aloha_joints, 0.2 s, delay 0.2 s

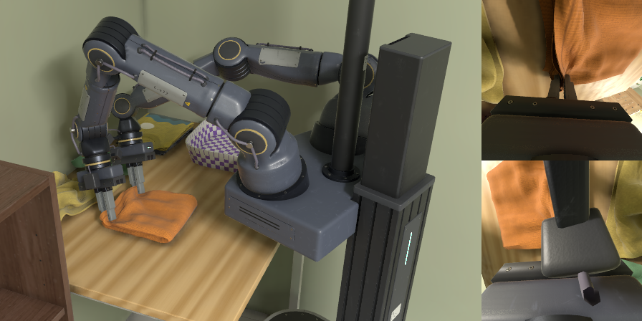R joints -23 99 31 35 -27 75 -63, 453 215 24, -41 20 -89, 88 32 -34, 5. L joints 21 57 4 88 -44 62 -56, 407 349 26, -42 16 -89, -88 -32 36, 7. Torso joints 553. Base. Camera -640 1093 866, 57 -67 -48, -75 -66 3
[0.367, 0.994, 0.072, 1.541, -0.769, 1.077, -0.978, 0.07, -0.407, 1.719, 0.535, 0.608, -0.475, 1.317, -1.099, 0.05, 0.553, 0.000, 0.000, 0.000]

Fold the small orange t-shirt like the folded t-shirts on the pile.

[0.344, 0.880, 0.072, 1.646, -0.782, 1.038, -0.937, 0.02, -0.386, 1.587, 0.529, 0.805, -0.484, 1.213, -1.039, 0.04, 0.553, 0.000, 0.000, 0.000]
